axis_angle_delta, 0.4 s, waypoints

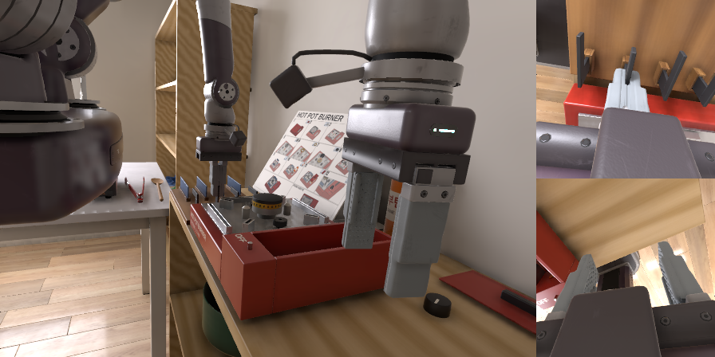R 350 -313 149, 0 0 -100, -26 -97 0, 69. L 351 196 69, -1 -1 -100, 100 -1 -1, 3. Base. Camera 158 -492 262, 41 88 -22, 91 -41 7

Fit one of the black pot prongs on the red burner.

right position: -0.1 0.0 0.0
left position: -0.1 -2.9 5.8; rotation: 0.01 -0.05 -1.00 5.8; gripper: 0.0
base: 0.0 0.0 0.0
